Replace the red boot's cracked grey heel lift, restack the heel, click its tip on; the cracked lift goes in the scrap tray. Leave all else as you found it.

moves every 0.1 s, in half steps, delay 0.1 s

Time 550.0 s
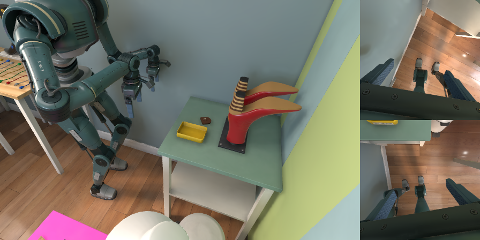C540 R454632428500600500489500401110e411585367 L464658523500600499489499401110e400629554

hold
B502499497
B505497490
B511494479
B517491467
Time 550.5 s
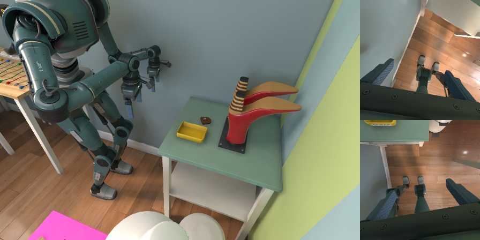C540 R454632425500600500487500401110e410585366 L466658521500600499487499401110e402629554

B523489456
B527486447
B531483439
B534480432
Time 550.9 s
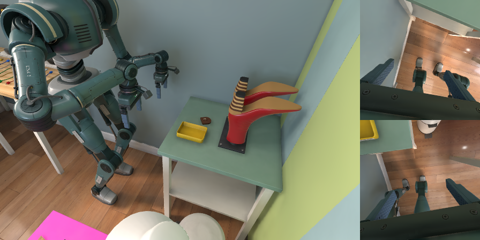C540 R455632408500600499474500403110e404585357 L479658501500600499474499403110e418629544

B537479427
B539478422
B541477419
B542475417
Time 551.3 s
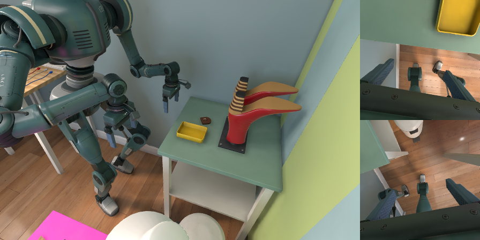C540 R450632380500600499454500411110e390585341 L494658465500600499454499411110e442629521

B542475417
B541476418
B539478421
B537479426
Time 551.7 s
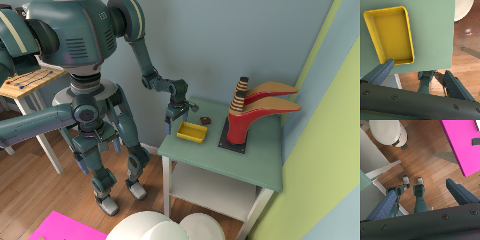C540 R438632350500600500434500425110e370585327 L501658423500600499434499425110e464629489

B534481432
B531483440
B526485448
B522488457
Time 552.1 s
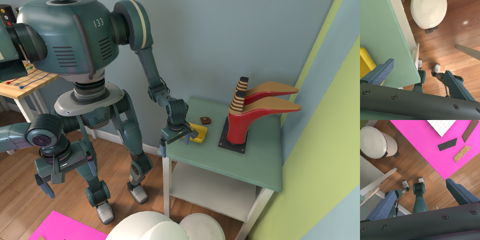C540 R423632330500600500421500439110e352585320 L499658389500600500421499439110e476629460

B517491467
B511495478
B505498489
hold
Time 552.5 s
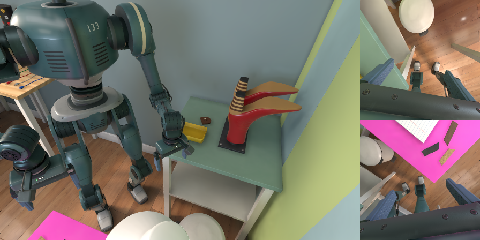C540 R416632321500600500416500446110e342585317 L496658374499600500416499446110e479629444

hold
hold
hold
L510492510500498500460
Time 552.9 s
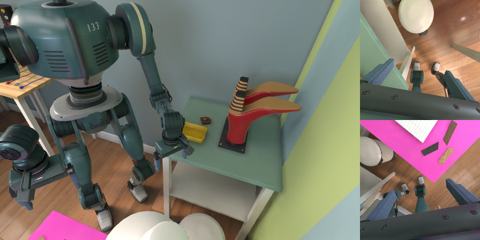C540 R415632322500600500416500446110e341585317 L496658374499600499416499446110e480629444

L522482524500494500460e518496516
L541468543500490500460e562480541
L556456556500488500460e594464562
L566448566500486500462e598452570
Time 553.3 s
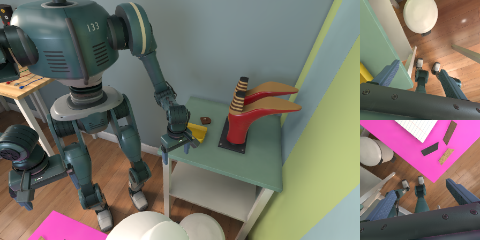C540 R415632322500600500416500446110e341585317 L502653380500600499419499442083e485627448

L566446569500486500500e582450568
L568446570500486500500e569448568
L568446570500484500500e566436572
L568446570502484501500e567420577
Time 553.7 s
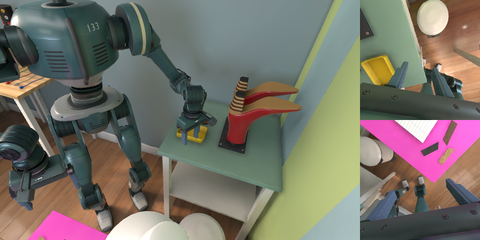C540 R415632322500600500416500446110e341585317 L516642395500600499425499434050e503617462

L568448570502486501500e562404581
L569448568500486500500e554394582
L568446570501484498500e543386579
L566446569501484498500e526390572
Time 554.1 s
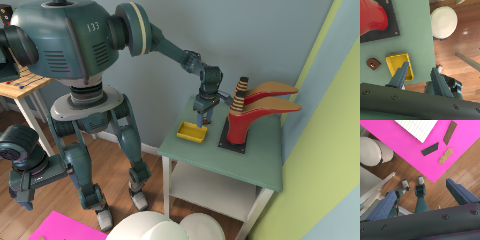C540 R415632322500600500416500446110e341584317 L530631409500600499433499426050e515598479

L566446569502486501500e510410560
L567446567502486501500e497442545
L569446568500486500500e489464534
L569446568501484498500e489472529
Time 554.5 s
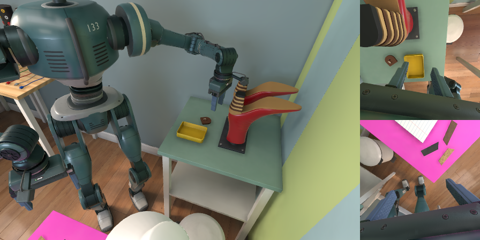C540 R415632322500600500416500446110e341585317 L544620424500600499442499419050e518580492

L568448570501484498500e492470524
L569446568501484498500e496468519
L570446570501486498500e499476512
L570446570502486501500
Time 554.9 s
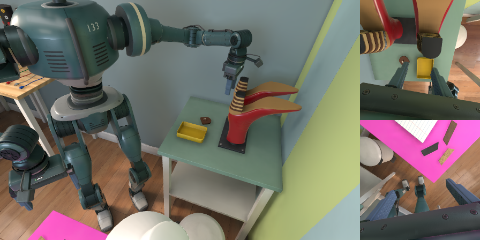C540 R415632322500600500416500446110e341585317 L556610437500600499450499413050e516574497

L569448571502484501500e506484499
L568446570501484498500e508474499
L566450569501484498500e514468495
L556468556503488500500e514476491
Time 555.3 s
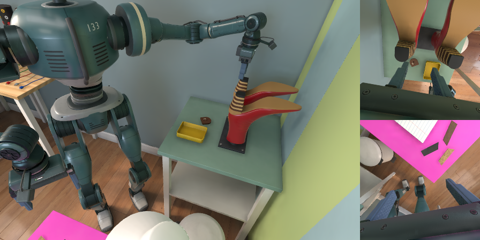C540 R416632322500600500416500446110e341584317 L571599451500600499459499409050e517570497

L542492541503490500500
L524516525
L507530510
L500524503
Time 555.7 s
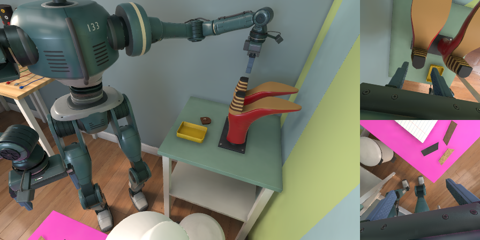C540 R415632322500600499416500446110e341584317 L579597460500600500466500406050e519567496

L500510500
hold
hold
L496510502
L492522504
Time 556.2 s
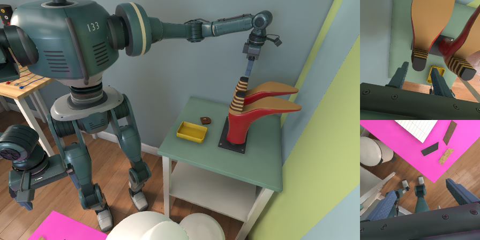C540 R415632322500600500416500446110e341584317 L579599460500600500466500406050e519567497

L488538506
L485544506498500499500
L489538504
L496526502
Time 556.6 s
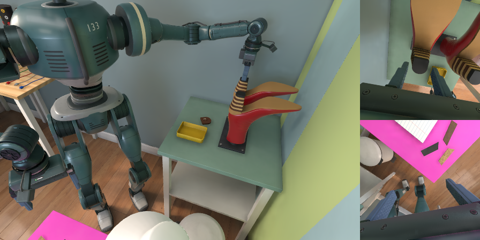C540 R415632322500600500416500446110e341584317 L577607462500600500466500406050e516571499

L500514500
hold
hold
L500498500500500500460
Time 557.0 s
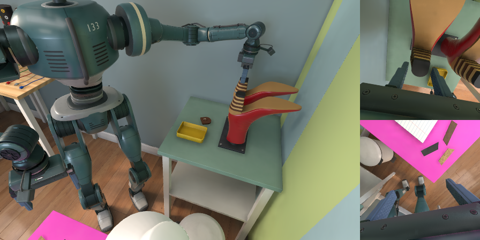C540 R415632322500600500416500446110e341584317 L577609462500600500466500406050e514573500

L500498500500500500460
L501500498500500500460
L500500500500500500462
hold
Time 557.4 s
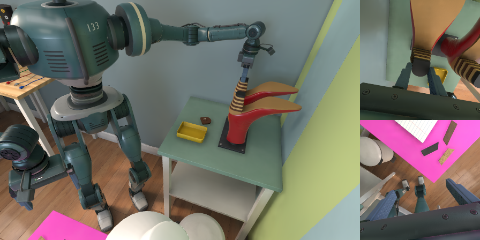C540 R415632322500600499416500446110e341584317 L577609462500600500466500406035e514573500

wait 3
L501488498
L501474498
L501458498
L500440497
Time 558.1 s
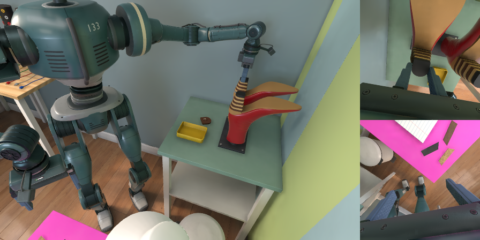C540 R416632322500600500416499446110e341585317 L577609462499600500466499406034e515573499

L493450502
L488464509
L467498521e477518518
L445536531e451540533
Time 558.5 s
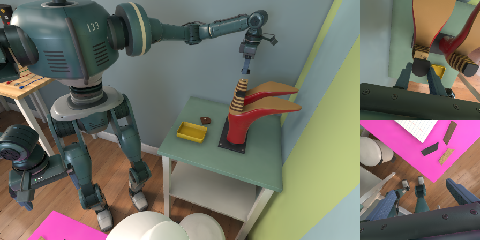C540 R416632322500600500416500446110e341584317 L576598462501600499466500406034e516571499

L433562540e430556540
L433572543e423556537
L439578545
L448582544
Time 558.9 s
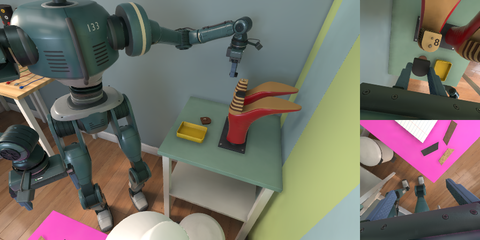C540 R415632322500600500416500446110e341584317 L563609470501600500466500406034e503581506

L461590543
L472594541
L481598543
L483602543
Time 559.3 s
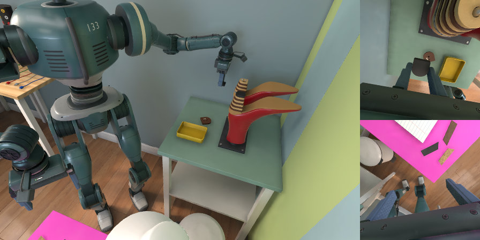C540 R415632322500600500416500446110e341584317 L554627478500600499466500406034e488589510

L486602542
L487602540e469516502
L487602540
L486602542
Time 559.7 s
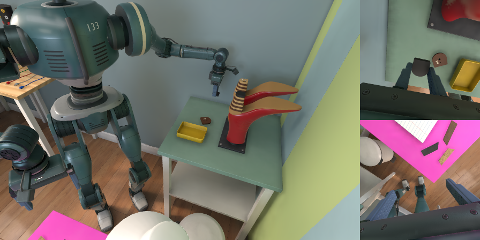C540 R415632322500600500416500446110e341584317 L551649487500600499466499406034e480594510

L489598539
L489594534
L493578520
L497560508
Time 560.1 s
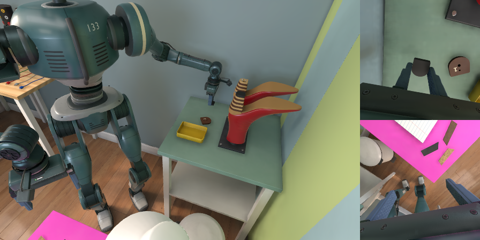C540 R415632322500600500416500446110e341585317 L549670495500600499466499406034e476598508

L502538501
L502524501
L500512500
hold
